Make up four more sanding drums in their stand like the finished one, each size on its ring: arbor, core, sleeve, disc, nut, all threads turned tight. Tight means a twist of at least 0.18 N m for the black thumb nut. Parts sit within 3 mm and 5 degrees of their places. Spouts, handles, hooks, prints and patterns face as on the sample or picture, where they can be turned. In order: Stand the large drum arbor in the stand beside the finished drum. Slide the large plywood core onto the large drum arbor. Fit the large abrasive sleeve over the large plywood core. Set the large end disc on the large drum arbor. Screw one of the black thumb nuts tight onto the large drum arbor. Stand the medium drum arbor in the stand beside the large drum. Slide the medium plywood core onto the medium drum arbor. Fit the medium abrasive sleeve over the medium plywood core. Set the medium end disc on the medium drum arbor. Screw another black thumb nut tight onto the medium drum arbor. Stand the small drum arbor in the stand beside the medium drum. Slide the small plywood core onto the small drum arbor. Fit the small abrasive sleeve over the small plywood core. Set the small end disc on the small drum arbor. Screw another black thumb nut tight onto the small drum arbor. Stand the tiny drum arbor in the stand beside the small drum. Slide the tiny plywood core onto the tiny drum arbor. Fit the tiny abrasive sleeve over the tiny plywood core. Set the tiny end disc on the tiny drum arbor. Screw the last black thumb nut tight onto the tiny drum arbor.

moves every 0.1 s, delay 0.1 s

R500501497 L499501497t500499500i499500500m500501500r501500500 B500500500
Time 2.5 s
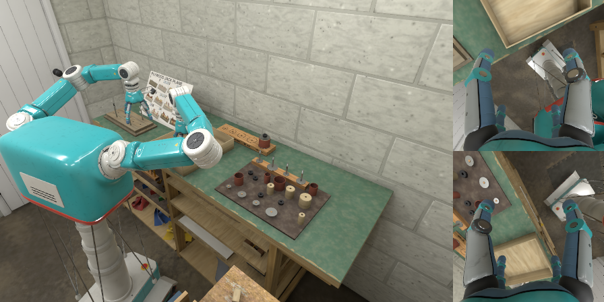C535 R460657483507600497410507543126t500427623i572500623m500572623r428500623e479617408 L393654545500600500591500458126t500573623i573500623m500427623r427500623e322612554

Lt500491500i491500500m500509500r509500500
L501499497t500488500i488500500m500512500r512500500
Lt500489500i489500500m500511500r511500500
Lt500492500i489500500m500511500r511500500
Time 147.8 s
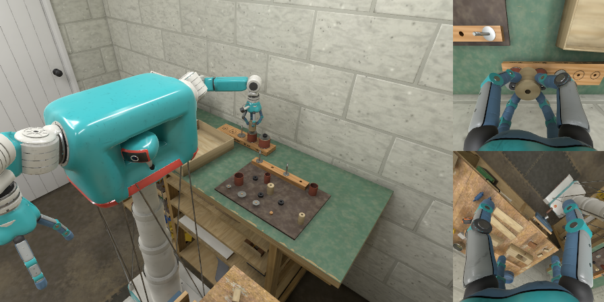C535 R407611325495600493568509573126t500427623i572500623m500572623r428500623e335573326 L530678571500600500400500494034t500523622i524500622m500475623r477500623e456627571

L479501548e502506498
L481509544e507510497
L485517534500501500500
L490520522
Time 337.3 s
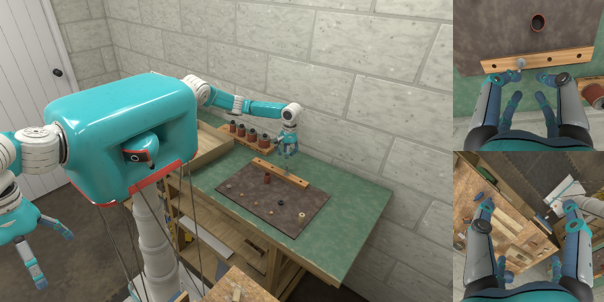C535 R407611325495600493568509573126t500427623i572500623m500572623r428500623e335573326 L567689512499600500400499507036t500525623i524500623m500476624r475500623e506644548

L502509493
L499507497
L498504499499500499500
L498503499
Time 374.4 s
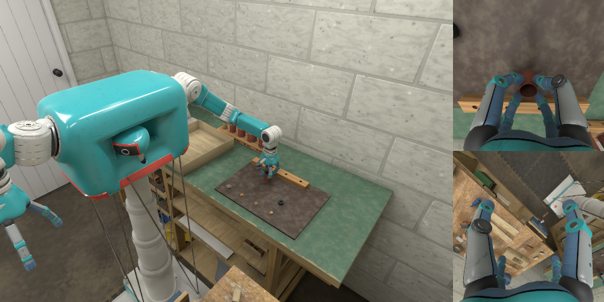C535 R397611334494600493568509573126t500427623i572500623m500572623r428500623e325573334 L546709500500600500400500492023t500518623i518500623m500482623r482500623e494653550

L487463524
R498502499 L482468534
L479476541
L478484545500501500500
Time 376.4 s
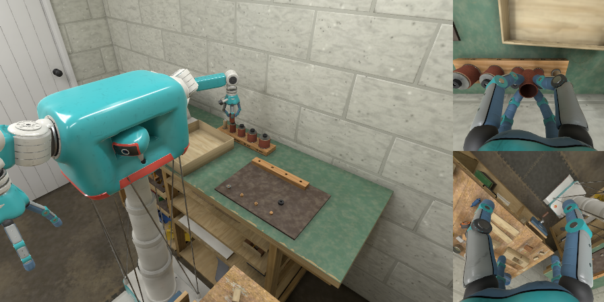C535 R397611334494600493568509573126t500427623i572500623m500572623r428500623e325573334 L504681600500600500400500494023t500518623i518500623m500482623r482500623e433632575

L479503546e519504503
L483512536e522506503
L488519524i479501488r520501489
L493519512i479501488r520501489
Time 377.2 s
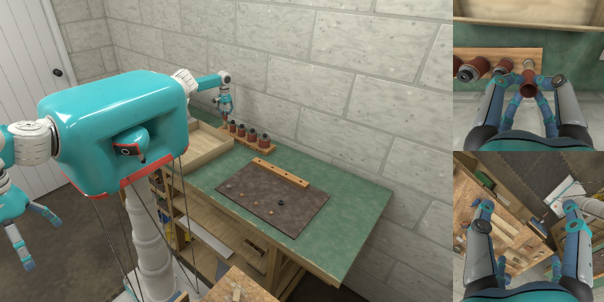C535 R397611334495600493568509573126t500427623i572500623m500572623r428500623e325573334 L495690621500600500400500494023t500518623i518500623m500482623r482500623e434634574

L499502497i479502489r521502489
Li479502489r521502489
Li479502489r521502489
Li479502489r521502489
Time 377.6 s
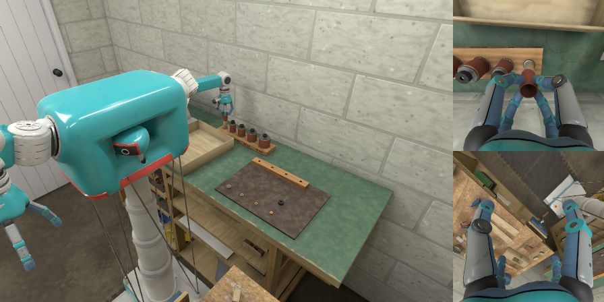C535 R397611334495600493568509573126t500427623i572500623m500572623r428500623e325573334 L495691621500600500400500495023t500518623i518500623m500482623r482500623e434634574

Li479502489r521502489
Li479502489r521502489
Li479502489r521502489
Li479502489r521502488
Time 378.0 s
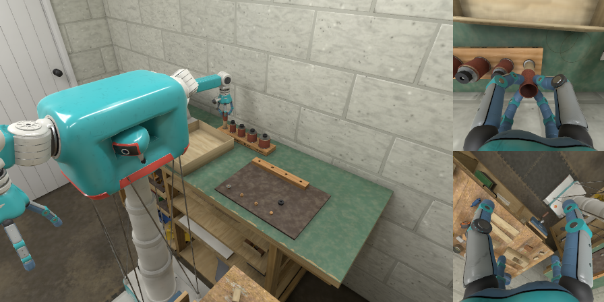C535 R397611334495600493568509573126t500427623i572500623m500572623r428500623e325573334 L495691621500600500400500494023t500518623i518500623m500482623r482500623e434634574

Li479502489r521502488
Li479502489r521502488
L499502499i479502489m499519490r521502489
L499503500i479502489m499519490r521502489
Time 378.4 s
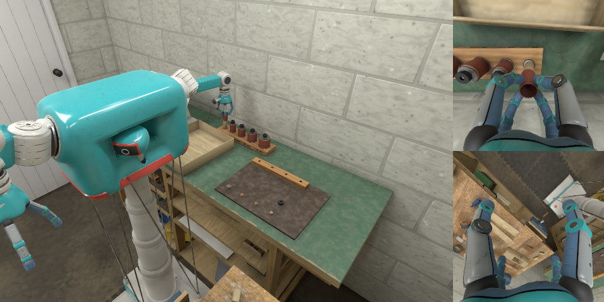C535 R397611334495600493568509573126t500427623i572500623m500572623r428500623e325573334 L495691621500600500400500494023t500518623i518500623m500482623r482500623e434634574

L499504499i479502489m499519490r521502489
L499504498i479502489m499519490r521502489
L498505498i479502489m499519490r521502489
L498505498i479502489m499519490r521502489
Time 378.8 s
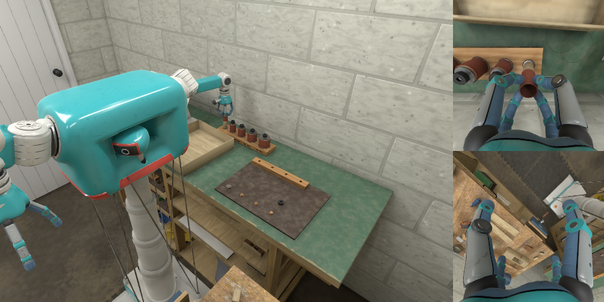C535 R397611334495600493568509573126t500427623i572500623m500572623r428500623e325573334 L495693621500600500400500495023t500518623i518500623m500482623r482500623e435635574

L499505498i479502489m499519490r521502489
L499505498i479502489m499519490r521502489
Li479502489m499519490r521502489
Li479502489r521502488
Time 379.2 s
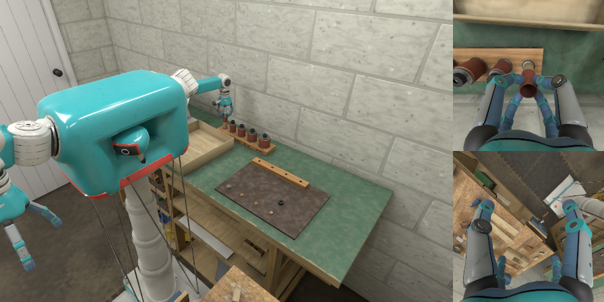C535 R397611334495600493568509573126t500427623i572500623m500572623r428500623e325573334 L495694621500600500400500494023t500518623i518500623m500482623r482500623e435636574

Li479502489r521502488
Li479502489r521502488
L499503498i479503489r521502488
L499510498t500485492i479503489r521503488
L499518498i479503489m499519490r520503489
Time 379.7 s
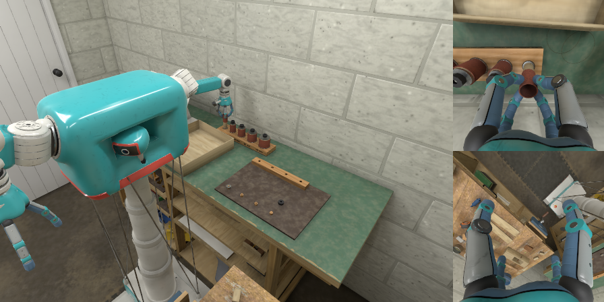C535 R397611334495600493568509573126t500427623i572500623m500572623r428500623e325573334 L495695621500600500400500494023t500518623i518500623m500482623r482500623e435636573

L499523498i479503490m499519490r520503489
L499524498t500486493i479503489m499520490r521503489
L499519498i479503489m499520490r521503489
L499513497i479503489m499519490r520503489
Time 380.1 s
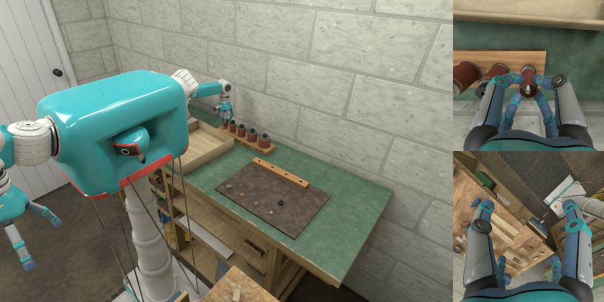C535 R397611334495600493568509573126t500427623i572500623m500572623r428500623e325573334 L495703621500600500400500494023t500518622i518500623m500482623r482500623e437639572

L498508498i479503489m499519490r520503489
L498505498i479503489m499519490r521503489
Li479503489m499520490r520503489
L499503498i479503489m499520490r520503489
Li479503489m499520490r521503489
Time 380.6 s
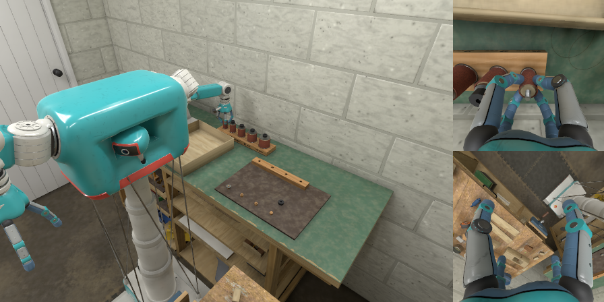C535 R397611334495600493568509573126t500427623i572500623m500572623r428500623e325573334 L495706621500600500400500494023t500518622i518500623m500482623r482500623e437640572

Li479503489m499519490r520503489
Lt500489495i484502492m499515493r516502492
L499502498t500496499i494501498m500505498r506501498
L499501498t500501500i501500500m500499500r499500500
Lt500502500i502500500m500498500r498500500
L499499498t500503500i503500500m500497500r497500500
L499489497t500504500i504500500m500496500r496500500
L500477496t500505500i505500500m500495500r494500500
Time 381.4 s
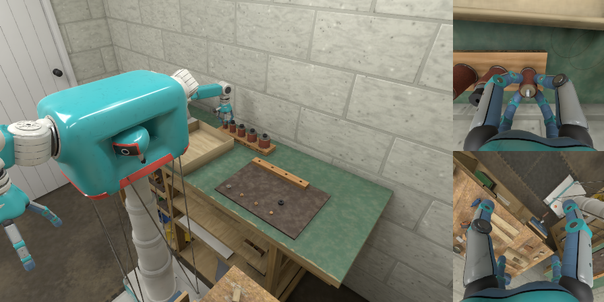C535 R397611334495600493568509573126t500427623i572500623m500572623r428500623e325573334 L495706621500600500400500494028t500520623i521500623m500479623r480500623e437640572

L504468490
L509466481
L515473469
L520483458
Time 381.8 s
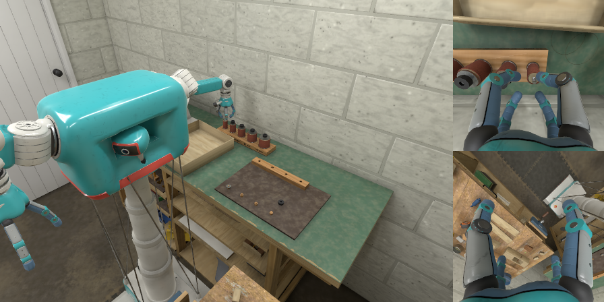C535 R397611334495600493568509573126t500427623i572500623m500572623r428500623e325573334 L497693617500600500400500494038t500526623i526500623m500475623r474500623e434636573

L521491453
L521496451
L519500450e522517496
L516503450e523518494
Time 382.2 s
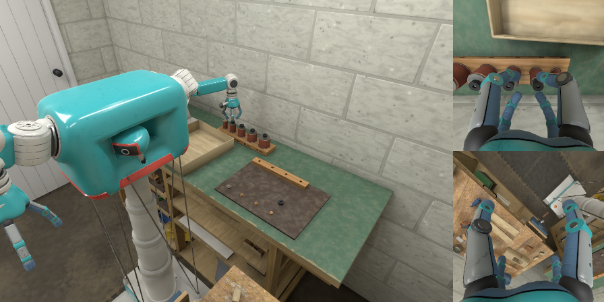C535 R397611334495600493568509573126t500427623i572500623m500572623r428500623e325573334 L506688598500600501400500494038t500526623i526500623m500474623r474500623e435638572

L514504449
L512504449
L510504448
L507503448e520505500
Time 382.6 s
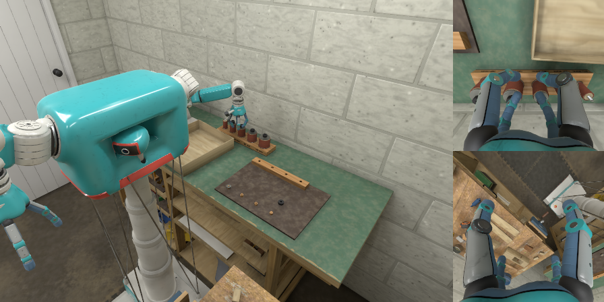C535 R397611334495600493568509573126t500427623i572500623m500572623r428500623e325573334 L513689577500600501400500494038t500526623i526500623m500474623r474500623e439645569

L504504447e519501503
L502504447e520499504
L499504447e521502502
L497504447e522500502
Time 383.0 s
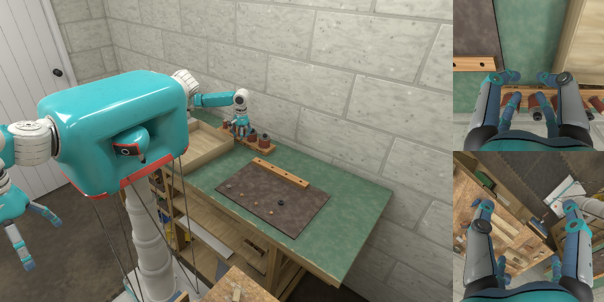C535 R397611334494600493568509573126t500427623i572500623m500572623r428500623e325573334 L516691554500600501400501494038t500526623i526500623m500474623r474500623e444647569

L494504447e523502500
L492504447e525500501
L489504448e527498502
L487504449e529499500
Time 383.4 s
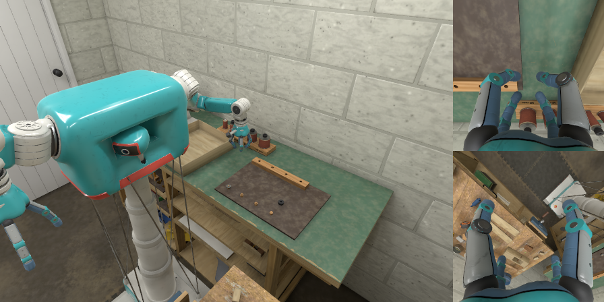C535 R397611334495600493568509573126t500427623i572500623m500572623r428500623e325573334 L514692531501600501400501495038t500526623i526500623m500474623r474500623e453647569

L485505449499500501500e531500497
L483506449e533501494
L481509451e529506489
L479511453e520516482
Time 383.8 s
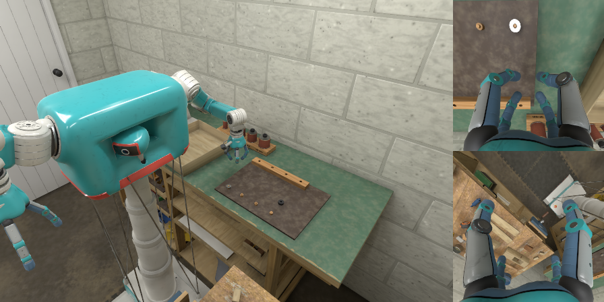C535 R397611334495600493568509573126t500427623i572500623m500572623r428500623e325573334 L509694509501600500400501495038t500526623i526500623m500474623r474500623e468648567

L480513460e509518481
L483516468e501516484
L489515480e496508493
L493513489
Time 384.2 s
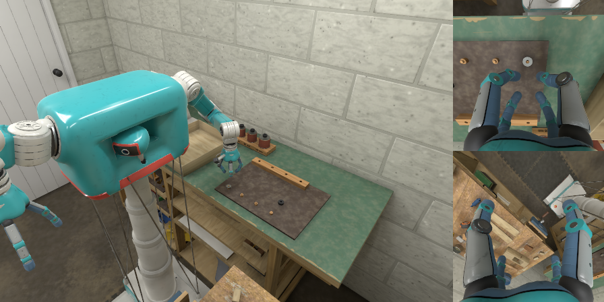C535 R397611334495600493568509573126t500427623i572500623m500572623r428500623e325573334 L502699492501600500400501495038t500526623i526500623m500474623r474500623e475658556

L496509495
L498506498
hold
L498502499
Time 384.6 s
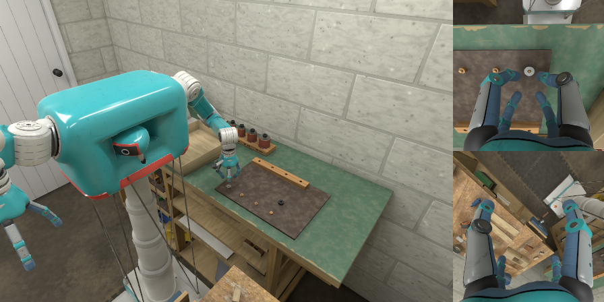C535 R397611334495600493568509573126t500427623i572500623m500572623r428500623e325573334 L500703490500600500400500495038t500526623i526500623m500474623r474500623e474660554

hold
hold
L498513498
L498526498
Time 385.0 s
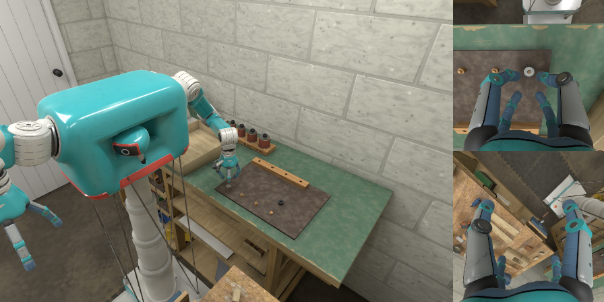C535 R397611334495600493568509573126t500427623i572500623m500572623r428500623e325573334 L500703490500600499400500495038t500526623i526500623m500474623r474500623e474660554

L498529499
L498526499
L498519499
L498511498
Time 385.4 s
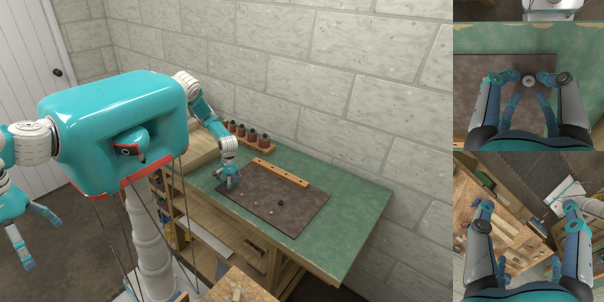C535 R397611334495600493568509573126t500427623i572500623m500572623r428500623e325573334 L500715490500600500400500495038t500526623i526500623m500474623r474500623e470662554

L499506498
L499504499
hold
hold
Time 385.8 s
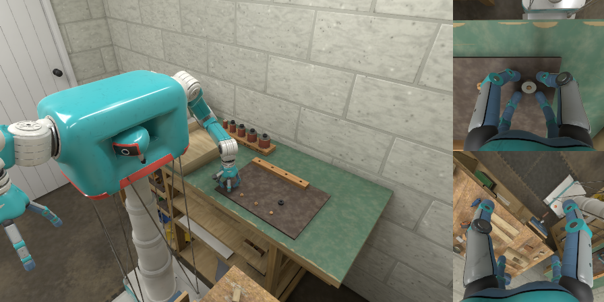C535 R397611334495600493568509573126t500427623i572500623m500572623r428500623e325573334 L500718490500600500400500495038t500526623i526500623m500474623r474500623e469662554

hold
Lt500495500i494500500m500505500r505500500
hold
Lt500495500i494500500r505500500
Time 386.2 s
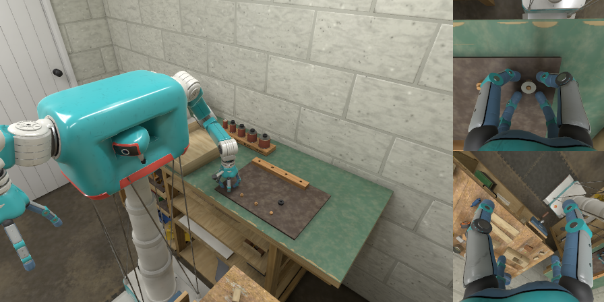C535 R397611334495600493568509573126t500427623i572500623m500572623r428500623e325573334 L500718490500600500400500495037t500525623i525500623m500475623r474500623e469662554

Lt500495500i494500500m500505500r505500500
Lt500495500i494500500m500505500r505500500
Lt500495500i494500500m500505500r505500500
Lt500495500i494500499m500505500r505500500
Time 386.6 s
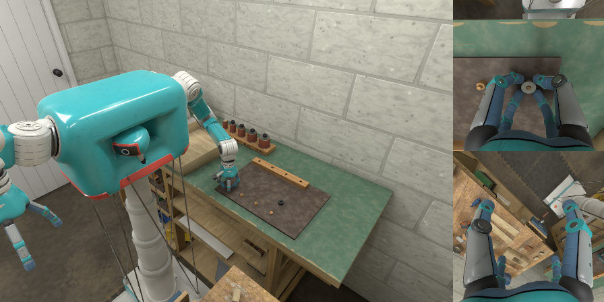C535 R397611334495600493568509573126t500427623i572500623m500572623r428500623e325573334 L500718490500600500400500495026t500519623i519500624m500480623r480500623e469662554

Lt500499499i496500498m500502499r503500499
Lt500496498i492500496m500508496r508500496
Lt500494496i489500494m500511494r512500494
L498495499m500510495r511500495
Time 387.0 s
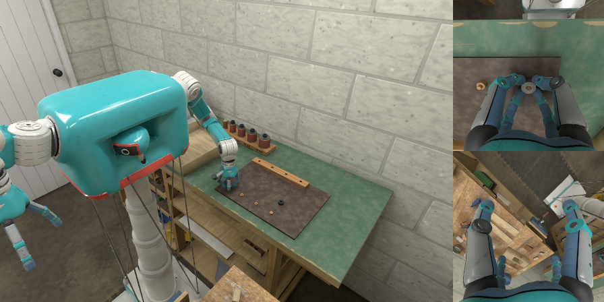C535 R397611334495600493568509573126t500427623i572500623m500572623r428500623e325573334 L500718490500600500400500495021t500517623i516500624m500482623r482500624e469662554

L498483500
R499502498 L501473508i491500496m500509496
L505467521
L507469533r511500495
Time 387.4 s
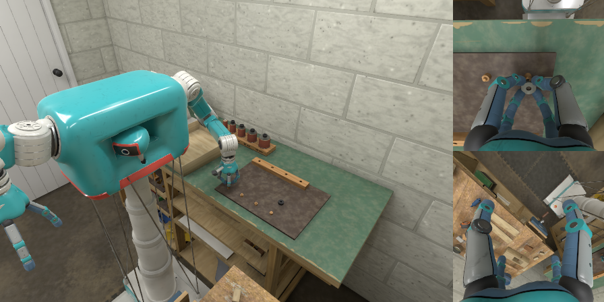C535 R397611334495600493568509573126t500427623i572500623m500572623r428500623e325573334 L500713491500600499400500495019t500516622i515500623m500483623r482500623e470660556

R499502499 L508477541
L509484546
L509489548
L507492549
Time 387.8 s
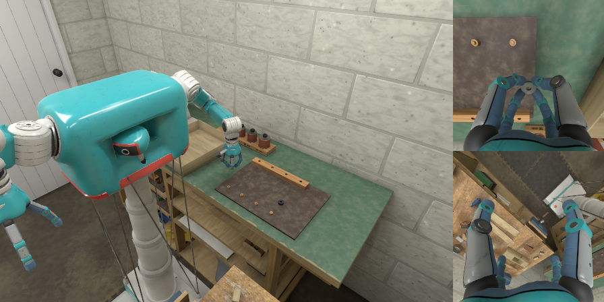C535 R397611334495600493568509573126t500427623i572500623m500572623r428500623e325573334 L505700510500600499400500495019t500516622i515500623m500483623r483500623e466645570

L506495550
L505496551
L504496552e470482507
L502495551e466501498
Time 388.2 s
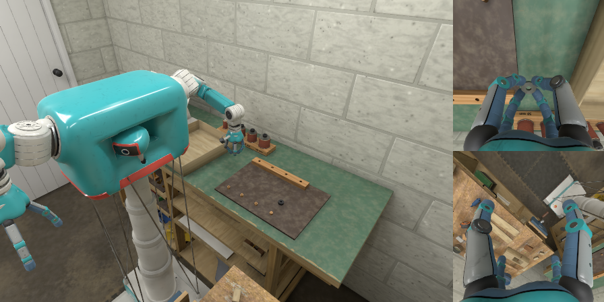C535 R397611334494600493568509573126t500427623i572500623m500572623r428500623e325573334 L508697530500600500400500495019t500516622i515500623m500483623r483500623e454629579

L499495551e468513492
L498496551e475518489
L497496552e482522487
L495495551e490523487
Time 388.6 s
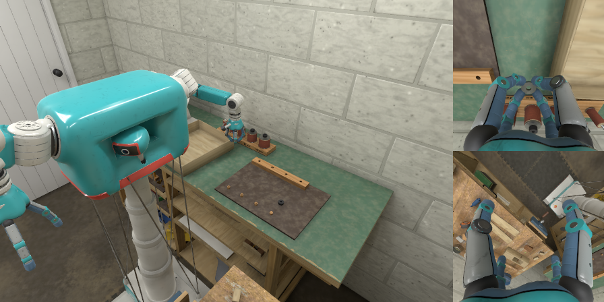C535 R397611334495600493568509573126t500427623i572500623m500572623r428500623e325573334 L509694556500600500400500494019t500516622i515500623m500483623r483500623e438631576

L494495550e498517491
L492495551e504513494
L490496550e508504500
L489496550e511497505
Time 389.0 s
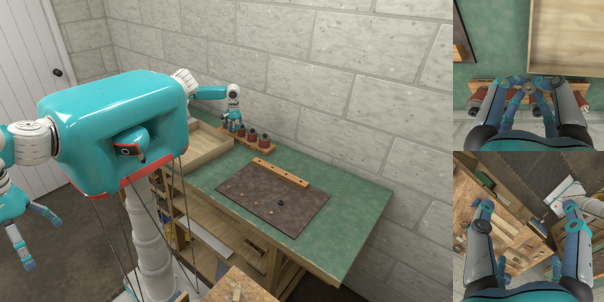C535 R397611334495600493568509573126t500427623i572500623m500572623r428500623e325573334 L506692579500600499400500494019t500516622i515500623m500483623r483500623e431638571

L488495551e515500505
L486497550501500499500e517501505
L485500548t500495498m499509496r511500494e519496508
L485503545m499509496e522493510
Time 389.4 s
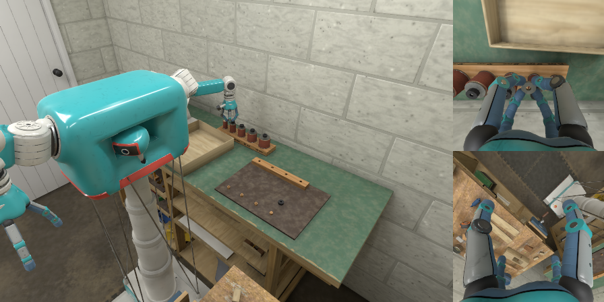C535 R397611334494600493568509573126t500427623i572500623m500572623r428500623e325573334 L501690602500600499400500494019t500516622i515500623m500483623r483500623e431636572

L486508538m499509496r511500495e525496509
L488511526m499509496e525500506
L494512512m499508497
L497511503m499508497
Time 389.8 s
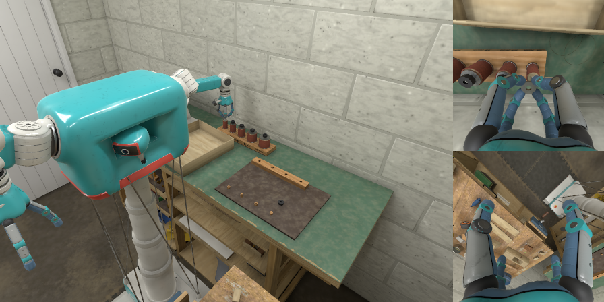C535 R397611334495600493568509573126t500427623i572500623m500572623r428500623e325573334 L495693619500600499400500495019t500516623i515500623m500484622r483500623e434634574

L498507499m499508496
L499504498m499508496
L499503498m499508496
Lm499508497
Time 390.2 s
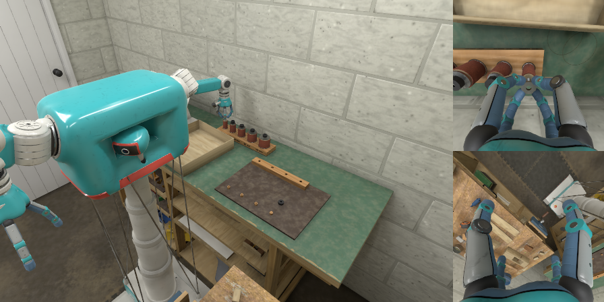C535 R397611334495600493568509573126t500427623i572500623m500572623r428500623e325573334 L494697621500600500400500495019t500516623i515500623m500484622r483500623e434635574

Lt500494497i491501496m499508497r510501495
Li491501496m499508497r510501495
Li491501496m499508496r510501495
Li491501496m499508496r510501496
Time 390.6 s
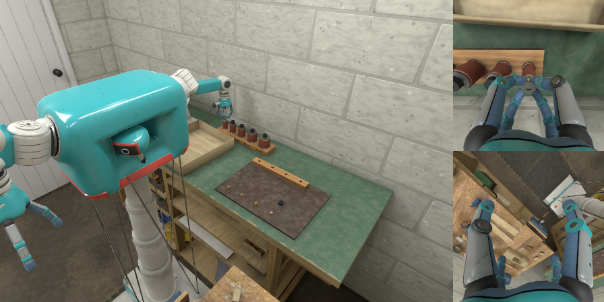C535 R397611334495600493568509573126t500427623i572500623m500572623r428500623e325573334 L495697621500600500400500495019t500516622i515500623m500483623r483500622e435635574

Li491501496m499509496r510501496
Li491501496m499508497r510501496
Li491501496m499508497r510501496
Li491501496m499508497
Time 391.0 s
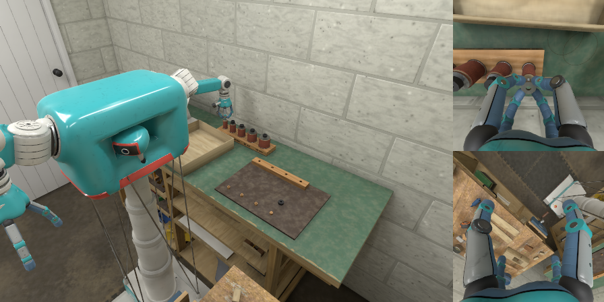C535 R397611334495600493568509573126t500427623i572500623m500572623r428500623e325573334 L495697621500600500400500494019t500516622i515500623m500483623r483500623e435635574

Li491501496m499509496r510501495
Li491501496m499509496r510501495
L500501497i491501496m499509496r510501495
hold
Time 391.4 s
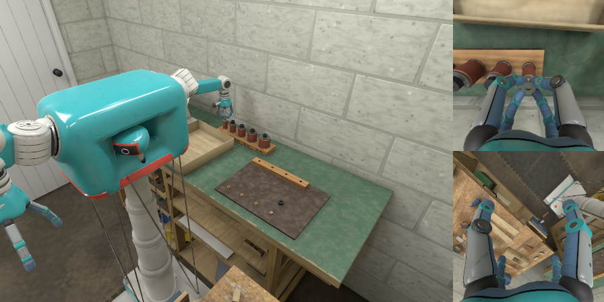C535 R397611334495600493568509573126t500427623i572500623m500572623r428500623e325573334 L494697621500600500400500494019t500516622i515500623m500483623r483500623e435635574

hold
hold
hold
L499502497
hold
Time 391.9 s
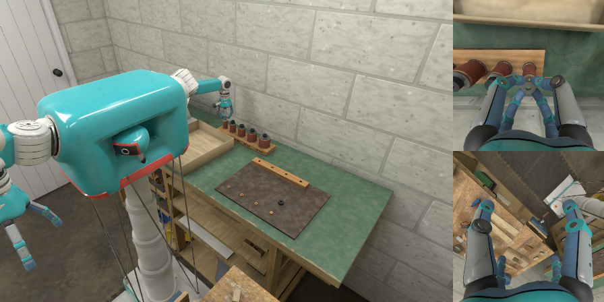C535 R397611334495600493568509573126t500427623i572500623m500572623r428500623e325573334 L495697620500600500400500494019t500516622i515500623m500483623r483500622e435635574

L498503498
L498503498
L499504498
L499503498t500495498i490501496m499509496r509501496
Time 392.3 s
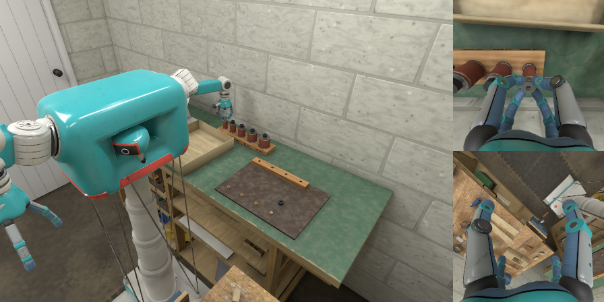C535 R397611334495600493568509573126t500427623i572500623m500572623r428500623e325573334 L495698620500600500400500495019t500516622i515500623m500483623r483500622e435636573

L499502498
hold
hold
Li490501495m499509496r509501496
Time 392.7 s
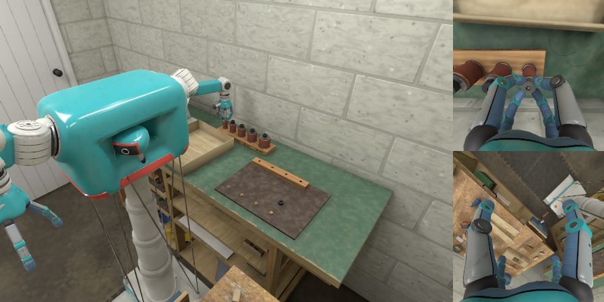C535 R397611334495600493568509573126t500427623i572500623m500572623r428500623e325573334 L495699621500600500400500494019t500516622i515500624m500483623r483500622e435636573

hold
L499501497
L499504497
L499506498
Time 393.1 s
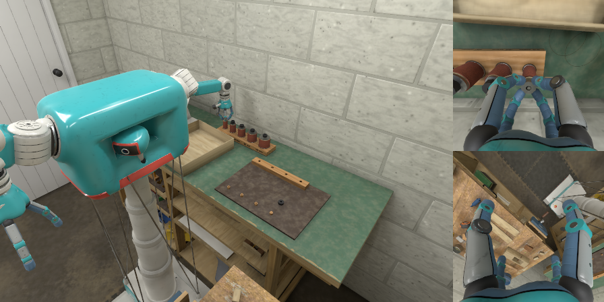C535 R397611334495600493568509573126t500427623i572500623m500572623r428500623e325573334 L495699620500600500400500495019t500516622i515500623m500484623r483500622e435636573

L499505498i490501495m499508496r509501496
L499503498i490501495m499508496r509501496
Li490501495m499508496r509501496
Li490501495m499508496r509501496
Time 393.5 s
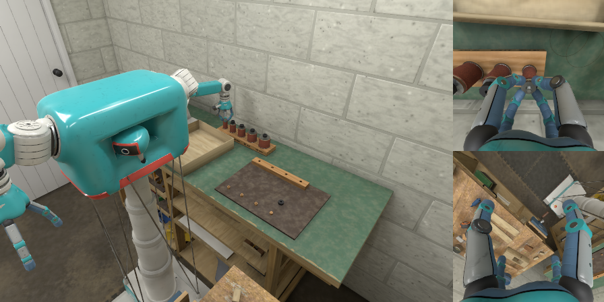C535 R397611334495600493568509573126t500427623i572500623m500572623r428500623e325573334 L495701620500600500400500494019t500516623i515500623m500484622r483500622e436637573

Li490501495m499508496r509501496
Li490502495m499508496r509501496
Lt500496498i493501497m499506498r507501497
Lt500498499i497500499m500502499r502500499
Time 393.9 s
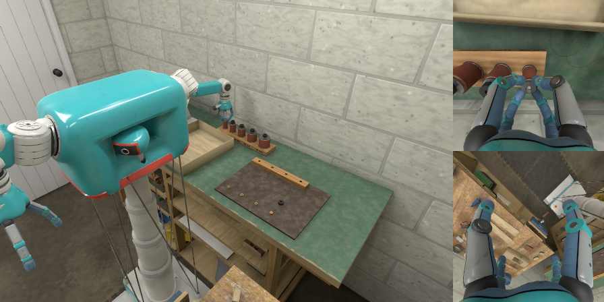C535 R397611334495600493568509573126t500427623i572500623m500572623r428500623e325573334 L495701620500600500400500495019t500516623i515500623m500484622r483500622e436637573

L499500497t500501500i501500500m500499500r499500500
Lt500502500i502500500m500498500r498500500
L499498498t500503500i503500500m500497500r497500500
L499489496t500504500i504500500m500496500r496500500
